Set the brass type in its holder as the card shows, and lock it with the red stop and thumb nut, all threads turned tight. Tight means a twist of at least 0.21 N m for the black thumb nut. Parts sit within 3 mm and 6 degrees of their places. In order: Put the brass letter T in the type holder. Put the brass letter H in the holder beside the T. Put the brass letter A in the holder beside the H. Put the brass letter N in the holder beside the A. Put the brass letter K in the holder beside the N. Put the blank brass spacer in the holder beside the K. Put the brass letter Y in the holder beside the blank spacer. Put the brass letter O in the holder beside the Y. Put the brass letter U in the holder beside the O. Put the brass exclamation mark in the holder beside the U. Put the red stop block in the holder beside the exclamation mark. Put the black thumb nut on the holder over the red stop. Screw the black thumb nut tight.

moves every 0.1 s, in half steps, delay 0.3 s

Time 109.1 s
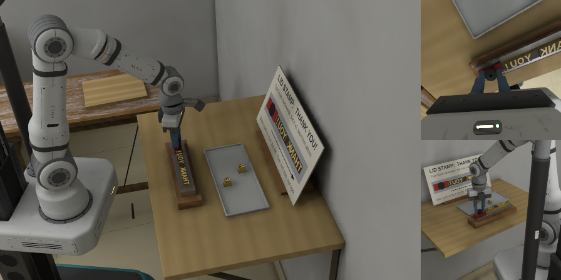C540 R457796599500600500485500401026e390681567

R500500500500548500500
R500500500500592500500
R500500500500616500500
R500500500500624500500
R500500500500626500500
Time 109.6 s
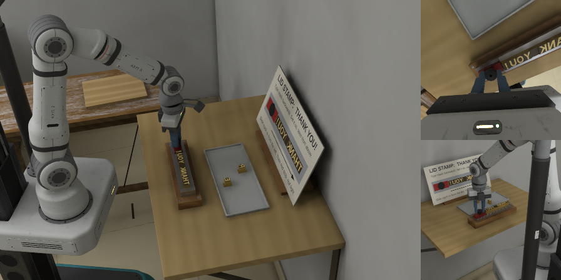C540 R457796599500600500473500404026e390681567

R500500500500626500500
R500500500501626498500
R500500500501626498500
R500500500500626500500
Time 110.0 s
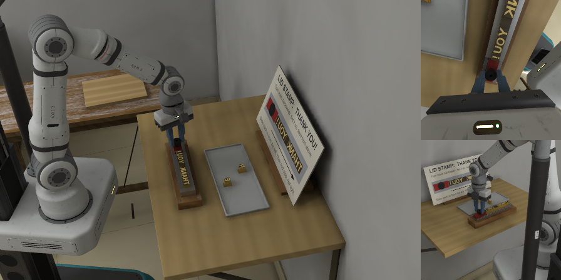C540 R457796599500600500410500457026e390681567

R500500500500626500500
R500500500500626500500
R500500500500626500500
R500500500500624500500
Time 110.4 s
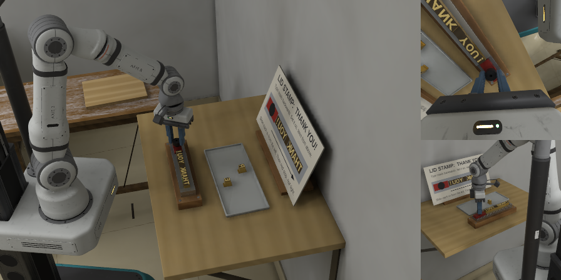C540 R457796599500600500410500543026e390681567

R500500500500624500500
R500500500500626500500
R500500500501626498500
R500500500501626498500
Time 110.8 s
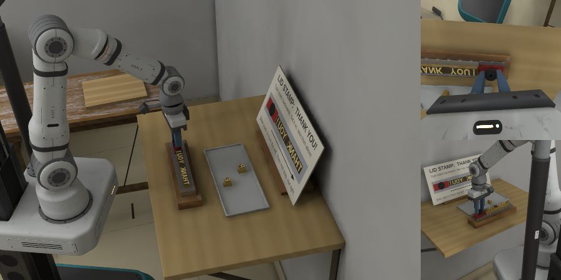C540 R457796599500600500477500597026e391681567

R500500500501626498500
R500500500502626501500
R500500500500626500500
R500500500500626500500
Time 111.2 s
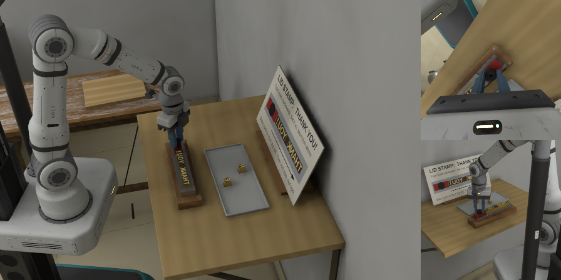C540 R457796599500600500561500580026e390681567

R500500500501626498500
R500500500501626498500
R500500500500620500500
R500500500500596500500
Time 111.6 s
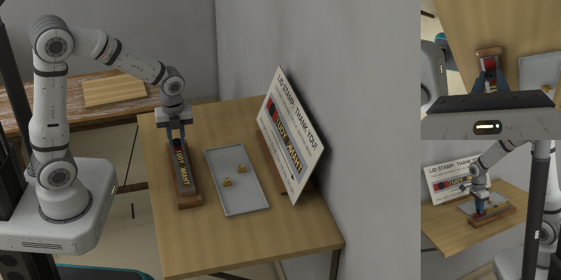C540 R457796599500600500600501503026e391681567

R500500500500566500500
R500500500500534500500
R500500500500512500500
hold
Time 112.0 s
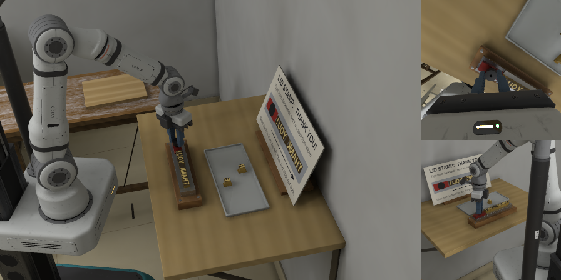C540 R457796599500600500571500430025e391681567

hold
R500500500500500500510
R500500500500500500508
hold
hold
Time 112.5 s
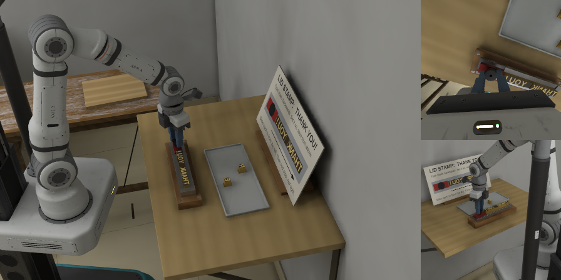C540 R457796599500600500559500420025e390681567

R500500500500486500500
R500498500500464500500
R500498500500432500500
R500498500500402500500
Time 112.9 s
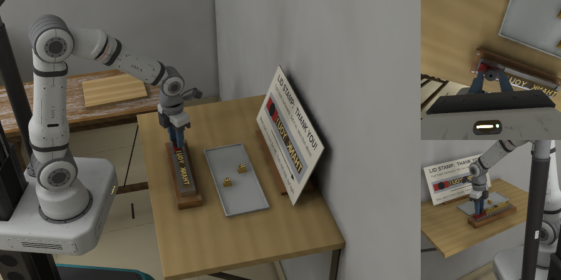C540 R457796599500600500559500420033e391681567

R500500500500384500500
R500500500500376500500
R500500500500376500500
R500498500500376500500
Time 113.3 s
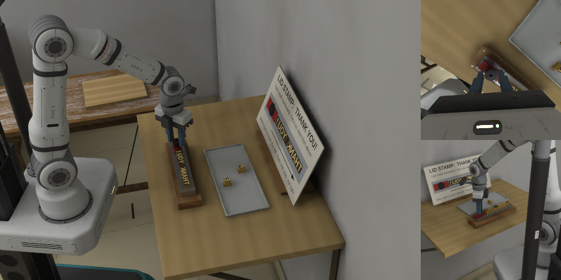C540 R457796599500600500588500453033e390681567

R500498500500376500500
R500500500500374500500
R500500500500374500500
R500500500498376499500
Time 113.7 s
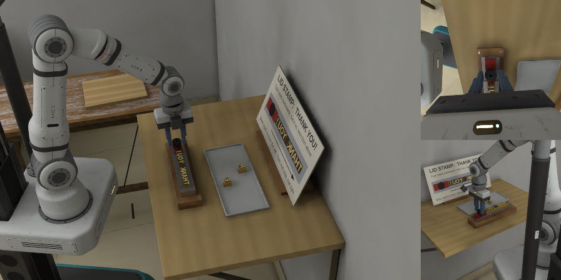C540 R457796599500600500593500537033e390681567

R500500500498376499500
R500500500499376502500
R500500500499376502500
R500500500500376500500
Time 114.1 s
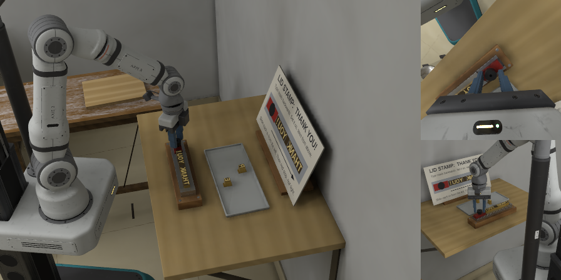C540 R457796599500600500530500595033e390681567

R498500499500374500500
R500500500500374500500
R500500500500390500500
R500498500500420500500
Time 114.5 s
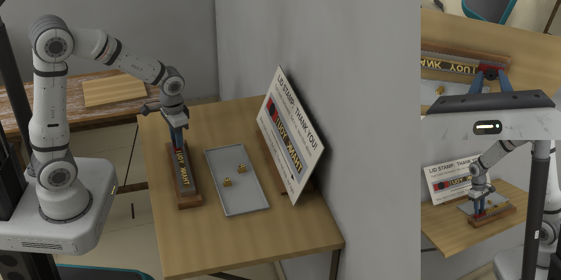C540 R457796599500600500446500584033e390681567

R500498500500452500467
R500500500
R500500500500494500500
hold
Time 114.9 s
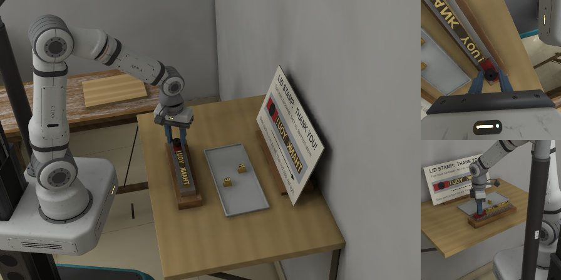C540 R457796599500600500403500524033e390681567

hold
hold
R500500500498522499500
R500500500498560499500
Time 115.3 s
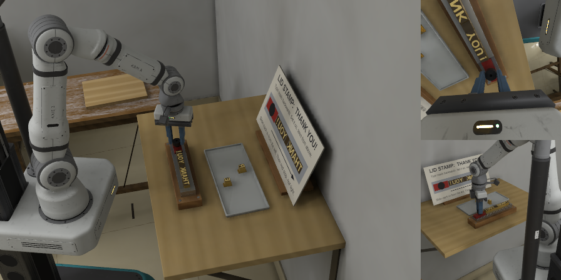C540 R457796599500600500401500514025e390681567

R500500500500594500500
R500500500500614500500
R500500500500622500500
R500500500500626500500
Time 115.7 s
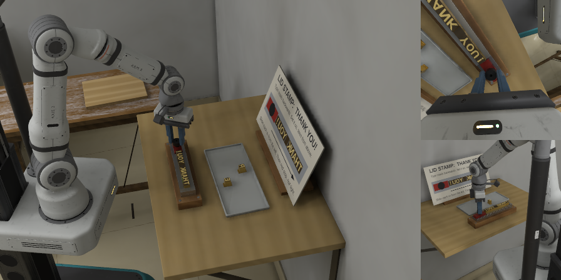C540 R457796599500600500408500540025e390681567

R500500500500626500500
R500500500500626500500
R500500500500626500500
R500500500500626500500
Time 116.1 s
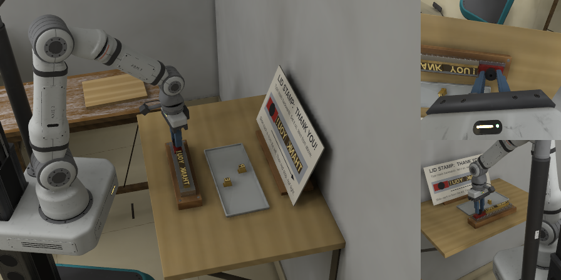C540 R457796599500600500471500596025e390681567

R500500500500626500500
R500500500500626500500
R500500500501610498500
R500500500501582498500
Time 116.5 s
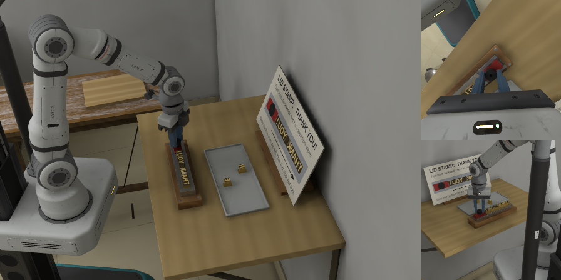C540 R457796599500600500556500583025e391681567

R500500500500550500500
R500500500500524500500
hold
hold
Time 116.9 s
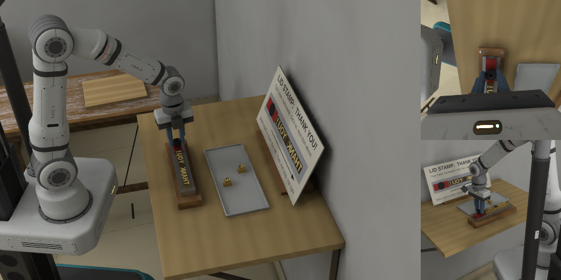C540 R457796599500600500596500529025e390681567

R500500500500502500515
hold
hold
hold
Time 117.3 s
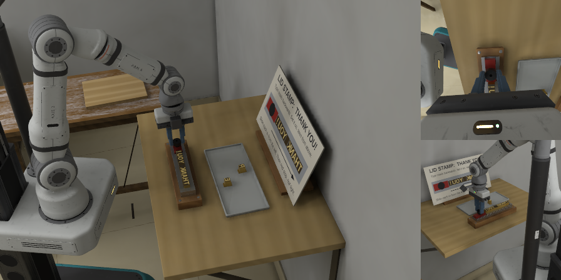C540 R457796599500600500597500524025e390681567

R500498500
R500486500
R500470500
R500450500
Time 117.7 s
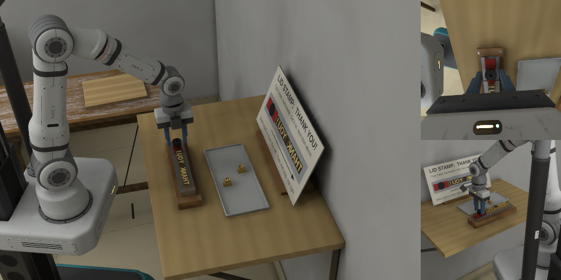C540 R457796599500600500597500524040e391681567

R500434500
R500426500
R498428499
R500442500
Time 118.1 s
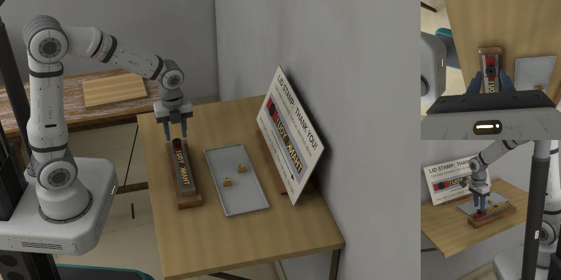C540 R457789599500600500597500523040e387680565

R500458500
R500478500
hold
hold
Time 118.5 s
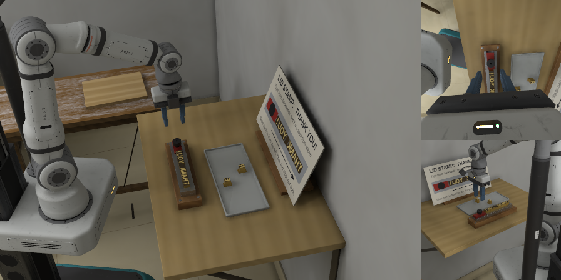C540 R457775599500600500597500523040e381679562

hold
hold
hold
hold
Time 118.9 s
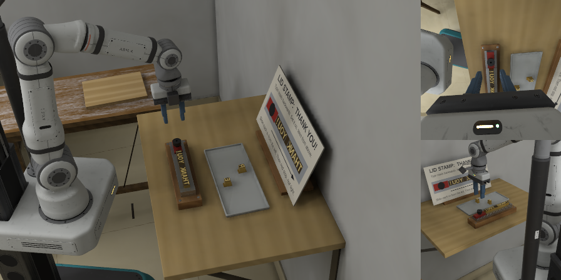C540 R457773599500600500597500523040e380679562

hold
hold
hold
hold
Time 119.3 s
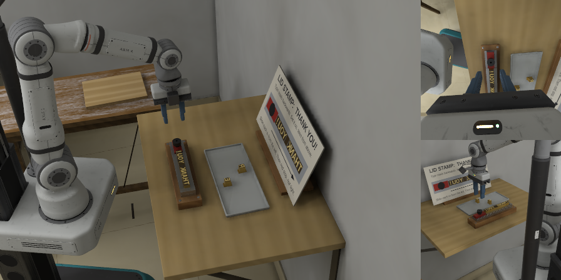C540 R457773599500600500597500524040e380679562

hold
hold
hold
hold
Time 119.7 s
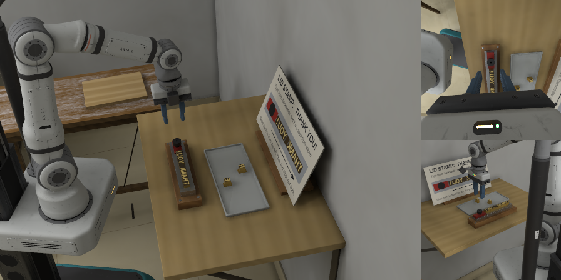C540 R457773599500600500597500524040e380679562

done
